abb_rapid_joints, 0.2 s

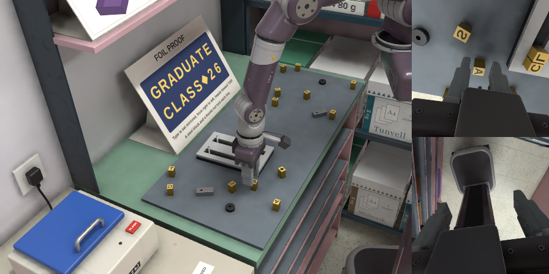R joints -27 0 20 143 0 17 27, 235 -98 1153, 0 0 -100, 0 -100 0, 94. L joints 117 58 27 78 0 16 -46, -125 554 915, 0 0 -100, 94 -34 0, 30. Torso joints 904. Base. Camera -1059 507 1783, 78 13 -61, 12 -99 -7
T_ROB_R: MoveAbsJ [-26.9,-0.4,19.9,143.3,0.1,17.3,26.9], vmax, fine, tool0;
T_ROB_R: g_MoveTo 94.0;
T_ROB_L: MoveAbsJ [116.8,58.2,27.4,77.6,-0.2,16.4,-46.2], vmax, fine, tool0;
T_ROB_L: g_MoveTo 30.1;
Set_torso [904.4];
Set_base [0.0,0.0,0.0];

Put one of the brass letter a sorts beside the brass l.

T_ROB_L: MoveAbsJ [116.8,60.8,27.3,75.6,0.2,16.0,-46.4], vmax, fine, tool0;
